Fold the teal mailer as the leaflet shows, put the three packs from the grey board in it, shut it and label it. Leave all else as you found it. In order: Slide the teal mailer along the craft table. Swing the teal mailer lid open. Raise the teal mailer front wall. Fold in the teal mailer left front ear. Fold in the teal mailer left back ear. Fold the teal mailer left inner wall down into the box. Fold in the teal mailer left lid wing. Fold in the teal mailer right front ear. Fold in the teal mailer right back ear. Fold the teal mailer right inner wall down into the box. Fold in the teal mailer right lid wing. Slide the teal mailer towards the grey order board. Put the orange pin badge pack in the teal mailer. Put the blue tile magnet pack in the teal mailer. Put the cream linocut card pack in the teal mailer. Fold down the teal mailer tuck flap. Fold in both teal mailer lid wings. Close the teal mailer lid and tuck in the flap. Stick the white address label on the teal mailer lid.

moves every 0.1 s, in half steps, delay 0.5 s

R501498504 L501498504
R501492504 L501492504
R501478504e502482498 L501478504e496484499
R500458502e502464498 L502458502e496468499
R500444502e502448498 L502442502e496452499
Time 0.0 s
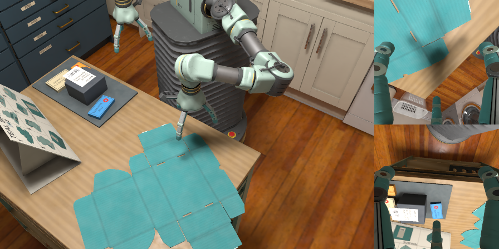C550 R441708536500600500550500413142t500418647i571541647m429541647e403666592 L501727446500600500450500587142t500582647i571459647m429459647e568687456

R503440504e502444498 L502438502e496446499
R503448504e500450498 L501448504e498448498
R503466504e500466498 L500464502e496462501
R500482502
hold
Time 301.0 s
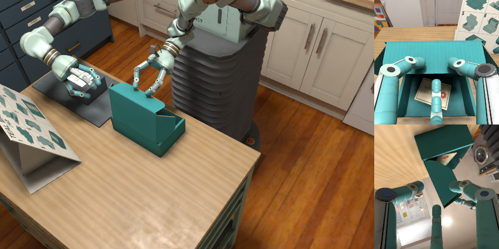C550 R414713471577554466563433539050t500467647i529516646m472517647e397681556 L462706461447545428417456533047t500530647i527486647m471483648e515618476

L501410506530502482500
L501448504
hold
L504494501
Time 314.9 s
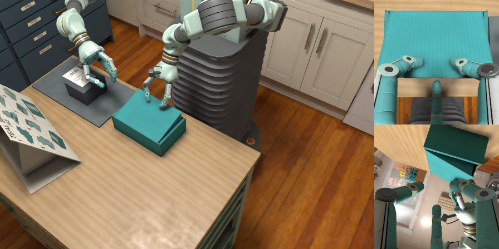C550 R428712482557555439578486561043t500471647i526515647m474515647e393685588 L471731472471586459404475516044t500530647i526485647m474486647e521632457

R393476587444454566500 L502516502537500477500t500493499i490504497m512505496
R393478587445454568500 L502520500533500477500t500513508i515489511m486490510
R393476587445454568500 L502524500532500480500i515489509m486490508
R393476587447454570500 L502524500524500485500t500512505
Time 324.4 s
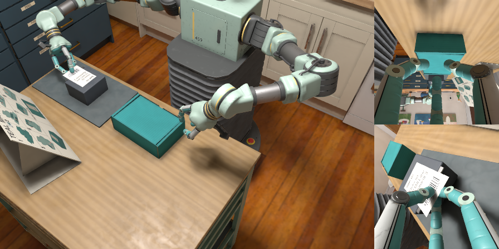C550 R378737521544554428453582532000t500487645i507503646m497501646e399703617 L498719434453582534483529406030t500523646i520489646m480489647e593669436

hold
R500496500
hold
hold
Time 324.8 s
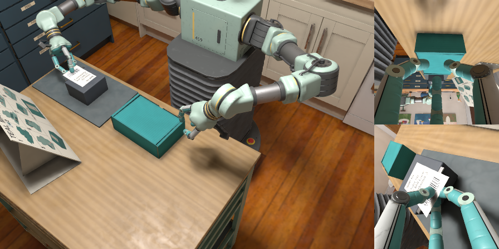C550 R379737521544554428453582532000t500488645i507503646m497500645e399703617 L498719434453582534483529406030t500523646i520489646m480489647e593669436

R502496500
hold
R497488505
R485476512
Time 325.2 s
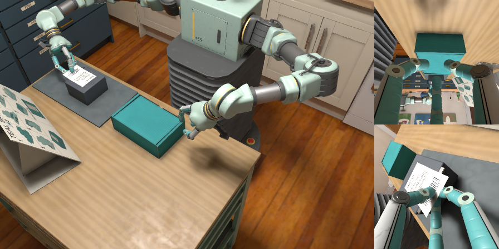C550 R379737521544554428453582532000t500488646i507503646m497500645e399703617 L498719434453582534483529406030t500523646i520489646m480489647e593669436

R474464520
R465456527
R465454527i484493490
R465454527
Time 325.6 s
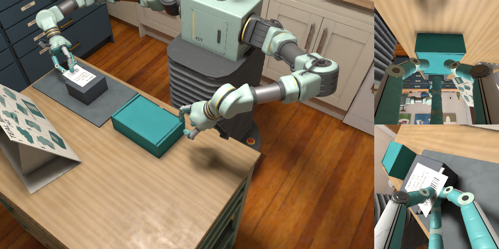C550 R378736521544554428453582532000t500488646i507503646m497500645e399703617 L498719434453582534483529406030t500523646i520489646m480489647e593669436

R467454525
R469452524
R473448522
R476444519
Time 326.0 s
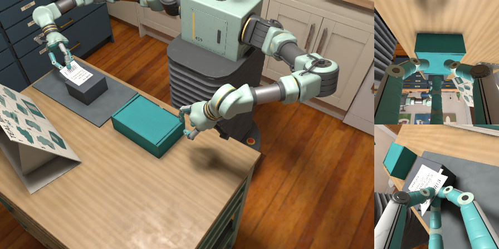C550 R374732524543554428453582533000t500488646i507502646m497499645e398701617 L498719434453582534483529406030t500523646i520489646m480489647e593669436

R480442517 L502498502
R482440515
R485450512
R493466507
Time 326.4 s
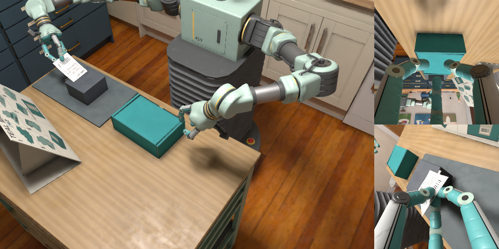C550 R369725528544554428453582532000t500488646i507502646m497499645e397700614 L498719434453582534483529406030t500523646i520489646m480489647e593669436

R499482504
hold
hold
hold
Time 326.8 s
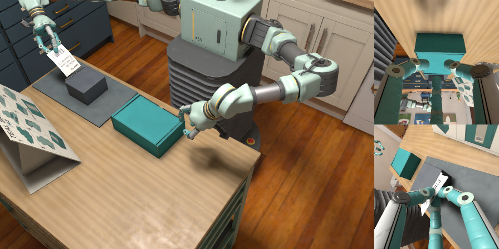C550 R365716530543554428453582532000t500488646i507502646m497499645e396698612 L498719434453582534483529406030t500523646i520489646m480489647e593669436

R526498468502514500500
R550498437502530500500
R574498409500542500500
R583496400498548500500
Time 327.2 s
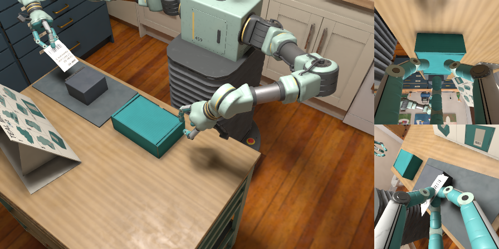C550 R364713531544554428453582533000t500488646i507502646m497499645e396697611 L498719434453582534483529406030t500523646i520489646m480489647e593669436

R587494397498550500500
R589494395498552498500
R589494395498550498500
R591496395496550501500
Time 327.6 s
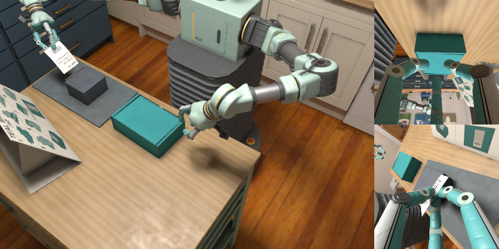C550 R367714525537555425455581538000t500488646i507502646m497499645e398698616 L498719434453582534483529406030t500523646i520489646m480489647e593669436

R591494397496548501500e478504440
R594494402496550501500e474506415
R596492408496550501500
R601492414498550500500
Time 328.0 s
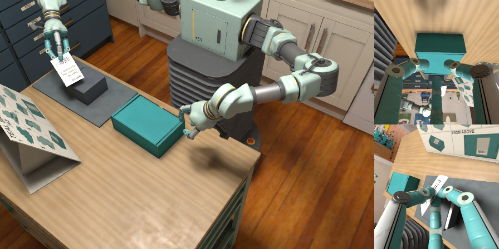C550 R379714509516556418467581549000t500488646i507502646m497499645e399698619 L498719434453582534483529406030t500523646i520489646m480489647e593669436

R604492421496552501500
R604492431496550501500
R588490450496542501500
R570490466496530501500e501458387 Le496502499
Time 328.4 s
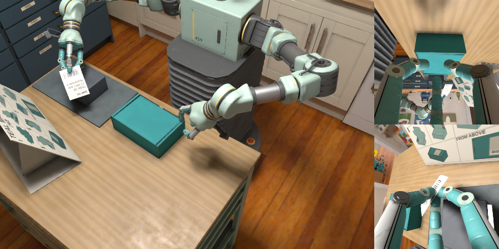C550 R393715493494556417480581556000t500488646i507502646m497499645e395699608 L498719434453582534483529406030t500523646i520489646m480489647e593669436

R552492479498522500500e506416423
R544496486498516500500e513370446
R537496489500516500500e524346450
R537498489500516500500e533346447
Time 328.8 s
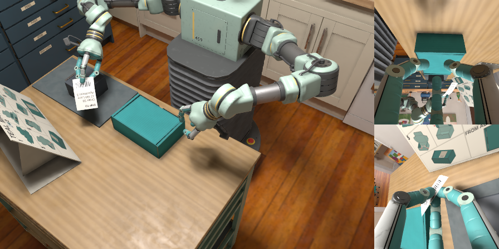C550 R408715480472555421495581558000t500488646i507502646m497499645e392699584 L498719434453582534483529406030t500523646i520489646m480489647e593669436

R548500485502522500500e557332417
R572500480502530500500e589338371
R595498473502540500500e616360329
R613496468500546500500e642388311
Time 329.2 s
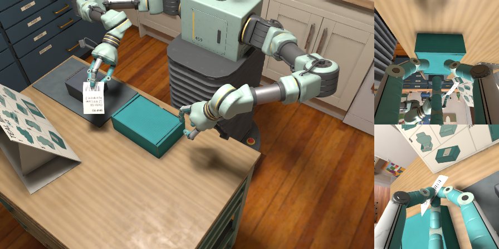C550 R417714476463554424502582557000t500488646i507502646m497499645e394683573 L498719434453582534483529406030t500523646i520489646m480489647e593669436

R622496465500550500500e664412312
R626498465500550500500e682430328
R628498464500550502500e683456348
R628498464500548502500e678480369
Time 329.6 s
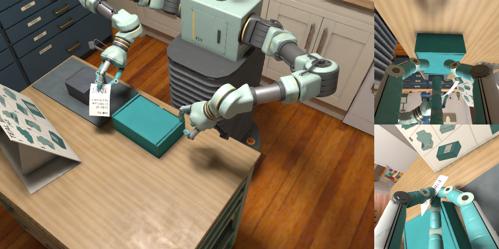C550 R425714473454554429509582557000t500488646i507502646m497499645e405658556 L498719434453582534483529406030t500523646i520489646m480489647e593669436

R611504471500542500500
R576518484
R538530495 L487498508498502500500
R512538502 L464504515496502501500
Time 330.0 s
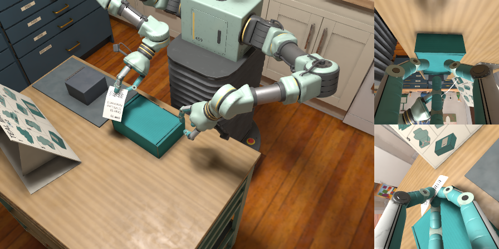C550 R443714467437554444524582552000t500488646i507502646m497499645e431645528 L498719434453582534483529406030t500523646i520489646m480489647e593669436

R505540507 L439508524494504503500
R508540515 L425512528494504503500
R515538520 L421514529495504505500
R517538524 L419514529495504505500
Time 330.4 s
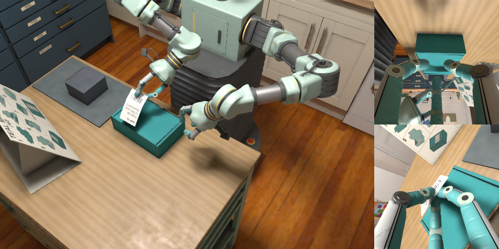C550 R459716463426554459534582546000t500488646i507502646m497499645e450646514 L499719434453582534483529406030t500523646i520489646m480489647e593669436

R517538524 L419514531495504505500
R515540522 L417512531495504505500
R513542520 L417514531495504505500
R510544517 L417514531493504505500
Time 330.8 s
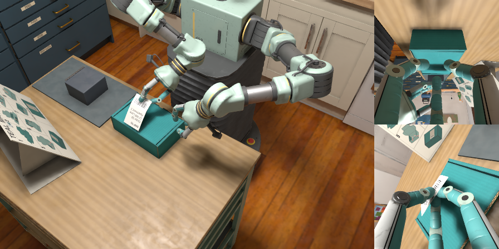C550 R460722464426554459534582546000t500488646i507502646m497499645e451650511 L488721437453582533480526406030t500523646i520489646m480489647e585668434

R508536513 L431512528
R505524509 L454506518
hold
hold
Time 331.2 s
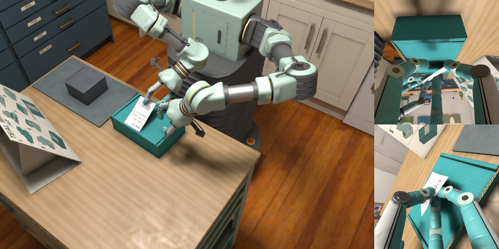C550 R463728467426554459534582546000t500488646i507502646m497499645e454654508 L477723441452582532478523405030t500523646i520489646m480489647e573669433

hold
hold
L499498504
hold
